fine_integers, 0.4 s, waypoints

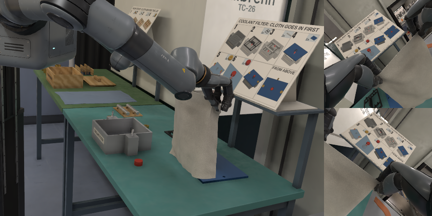R 637 -38 1102, 30 28 -91, 65 64 41, 0, tips 14 42 123, 24 50 125, 6 52 125, -13 47 121. L 496 123 1104, 35 14 -92, -86 -34 -38, 0, tips 16 -40 124, 24 -50 125, 6 -46 124, -13 -48 121. Base. Camera 558 -1060 1366, -9 96 -28, 99 12 10
63690,-3777,110222,11380,26868,5742,0,1403,4241,12320,2374,5017,12485,560,5232,12549,-1258,4725,12108,49631,12261,110366,-23208,15717,-3128,0,1641,-4007,12375,2369,-4967,12469,560,-4622,12356,-1260,-4751,12116,0,0,0

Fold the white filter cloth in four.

63558,-3605,110226,13779,24893,6094,54,2205,7607,10487,2188,2838,11386,560,3918,11840,-1212,4723,12108,49604,12314,110379,-23204,15714,-3134,0,2238,-7501,10540,2175,-2832,11389,560,-3697,11840,-1314,-4741,12118,15,5,-1
